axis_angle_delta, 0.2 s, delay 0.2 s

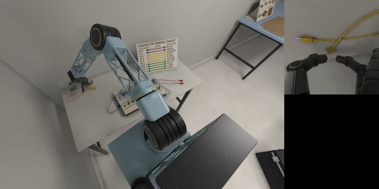R 888 181 37, 43 -7 -90, 33 94 8, 23, tips 0 -24 158, 30 123 158, 0 22 160, -30 124 157. Base. Head -37 58. Camera -5 160 971, 43 -32 -85, -60 -80 0

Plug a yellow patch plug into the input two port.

position: 0.5 -0.1 -1.7; rotation: -0.33 -0.88 -0.34 14.6; gripper: 2.3; thumb: 0.0 -0.1 0.0; index: 0.0 0.2 -0.2; middle: 0.0 0.0 0.0; ring: 0.0 0.0 0.0
base: 0.0 0.0 0.0
